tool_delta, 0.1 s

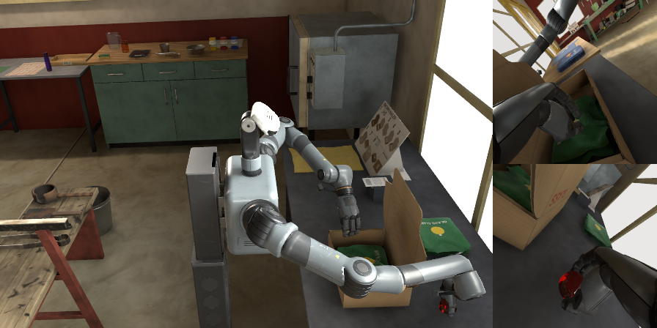R 627 1177 1104, 6 100 2, 19 -3 98, 46, tips 16 13 124, 26 76 125, 6 76 125, -15 70 121. L 335 1083 1398, 2 99 -14, -17 14 98, 8, tips 17 -34 124, 25 -59 125, 6 -59 125, -14 -59 121. Base. Camera 1210, -2 48 87, 100 4 0

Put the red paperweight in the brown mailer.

R500500489500500500486t502520497i499487498m500493498r500500500 L500500500500500500501t500500500m500500500r500500500 B500500500
